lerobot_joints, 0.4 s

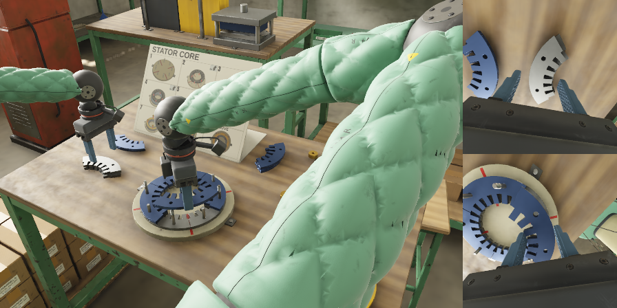R joints 114 20 -117 116 -78 64 137, 621 55 98, 1 0 -100, -76 -65 -1, 49. L joints 103 63 -113 106 92 -77 -55, 743 422 53, 0 0 -100, -99 11 0, 66. Torso joints 627. Base. Camera 50 -356 677, 74 38 -56, 43 -90 -3
{"right_j1.pos": 113.8, "right_j2.pos": 20.4, "right_j3.pos": -117.5, "right_j4.pos": 116.2, "right_j5.pos": -77.7, "right_j6.pos": 64.1, "right_j7.pos": 137.2, "right_grip.pos": 45, "left_j1.pos": 103.1, "left_j2.pos": 63.4, "left_j3.pos": -112.9, "left_j4.pos": 105.7, "left_j5.pos": 92.2, "left_j6.pos": -77.4, "left_j7.pos": -55.4, "left_grip.pos": 60, "t1.pos": 627.3, "forward.pos": 0.0, "left.pos": 0.0, "turn_left.pos": 0.0}

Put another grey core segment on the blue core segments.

{"right_j1.pos": 113.7, "right_j2.pos": 20.3, "right_j3.pos": -117.5, "right_j4.pos": 116.2, "right_j5.pos": -77.9, "right_j6.pos": 64.0, "right_j7.pos": 137.3, "right_grip.pos": 36, "left_j1.pos": 102.9, "left_j2.pos": 63.5, "left_j3.pos": -113.1, "left_j4.pos": 105.9, "left_j5.pos": 91.5, "left_j6.pos": -77.1, "left_j7.pos": -54.7, "left_grip.pos": 60, "t1.pos": 627.3, "forward.pos": 0.0, "left.pos": 0.0, "turn_left.pos": 0.0}
